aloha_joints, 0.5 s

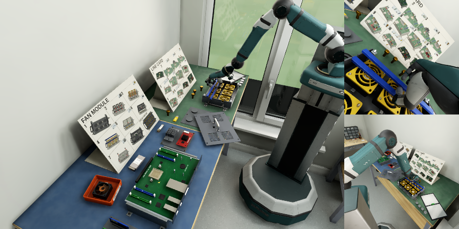R joints 73 55 104 -20 -2, 245 -558 40, 0 -7 -100, 32 -95 6, 13, tips 17 27 106, 18 67 107, 6 44 74. Torso joints 805. Base. Camera 1377 136 832, -57 -54 -62, -69 73 0
[1.274, 0.964, 1.812, -0.345, -0.033, 0.13, 0.017, 0.027, 0.106, 0.018, 0.067, 0.107, 0.006, 0.044, 0.074, 0.805, 0.000, 0.000, 0.000]

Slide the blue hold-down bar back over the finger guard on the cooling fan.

[1.273, 0.964, 1.813, -0.345, -0.032, 0.04, 0.017, 0.032, 0.106, 0.019, 0.057, 0.108, 0.006, 0.044, 0.074, 0.805, 0.000, 0.000, 0.000]
